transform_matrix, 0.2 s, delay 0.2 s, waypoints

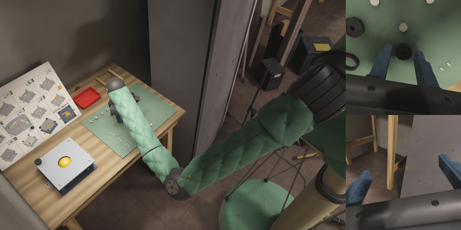R 243 -120 693, 80 58 -14, 59 -73 34, 110. L 754 458 892, 0 0 -100, -57 82 0, 38. Base. Camera -17 894 1983, 44 -45 -78, -69 -72 3
right matrix: -0.095 0.593 0.799 0.243 0.360 -0.728 0.583 -0.120 0.928 0.343 -0.144 0.693; gripper: 0.110
left matrix: -0.822 -0.570 0.002 0.754 -0.570 0.822 -0.001 0.458 -0.001 -0.002 -1.000 0.892; gripper: 0.038
base: 0.000 0.000 0.000

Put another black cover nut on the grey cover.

right matrix: -0.105 0.596 0.796 0.243 0.362 -0.723 0.589 -0.120 0.926 0.350 -0.140 0.693
left matrix: -0.708 -0.707 -0.003 0.754 -0.707 0.708 -0.002 0.458 0.004 0.001 -1.000 0.884
